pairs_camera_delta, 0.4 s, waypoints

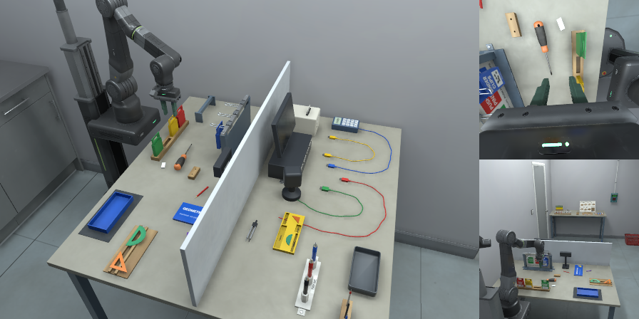R -309 -210 1733, 5 77 64, -94 -19 29, 36. Base. Camera 1162, -4 -77 -64

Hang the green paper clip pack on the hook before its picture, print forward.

position x=-72 y=+29 z=+32 rotation rx=+0.0 ry=-0.2 rz=+0.2 | base forward=+0 left=+0 turn_left=+0.0
